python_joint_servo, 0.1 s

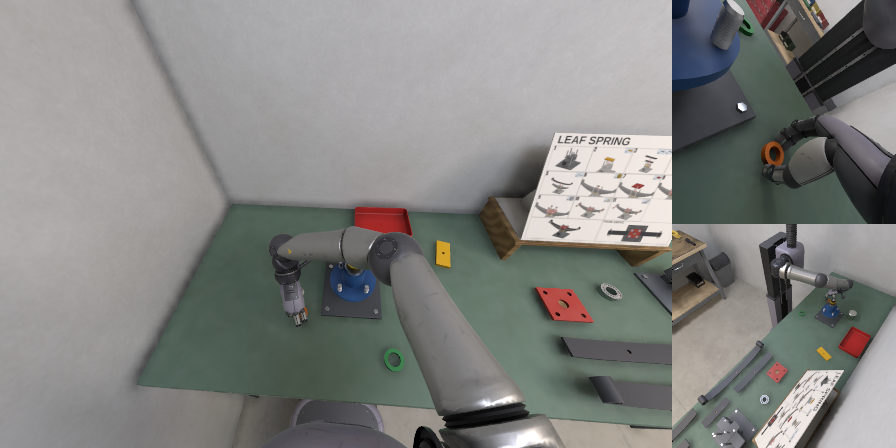R joints 89 -12 58 64 134 84 48, 352 122 14, 0 0 -100, -96 -27 0, 31, tips 13 18 105, 20 62 105, 5 60 105, -8 36 47. Torso joints 836. Base. Head 4 49. Camera 129 6 646, 66 5 -75, 7 -100 0
arm.servo_j([1.546, -0.205, 1.011, 1.122, 2.339, 1.473, 0.830])
arm.gripper.move(0.031)
arm.move_thumb(0.013, 0.018, 0.105)
arm.move_index(0.020, 0.062, 0.105)
arm.move_middle(0.005, 0.060, 0.105)
arm.move_ring(-0.008, 0.036, 0.047)
torso.move(0.836)
base.move(0.000, 0.000, 0.000)
head.move(0.075, 0.849)

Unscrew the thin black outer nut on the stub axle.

arm.servo_j([1.547, -0.204, 1.011, 1.123, 2.340, 1.472, 0.831])
arm.gripper.move(0.045)
arm.move_thumb(0.013, 0.011, 0.105)
arm.move_index(0.020, 0.068, 0.105)
arm.move_middle(0.005, 0.068, 0.105)
arm.move_ring(-0.008, 0.035, 0.051)
